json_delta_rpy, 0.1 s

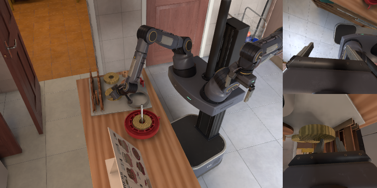R 579 -242 88, 32 -67 -67, 90 43 0, 39. L 180 360 404, 0 0 -100, 0 -100 0, 110. Base. Camera 1014 874 1233, -37 -62 -69, -85 52 0

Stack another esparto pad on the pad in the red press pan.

{"right": {"position": {"x": -2.1, "y": 17.9, "z": 13.5}, "grip": 0.00}}
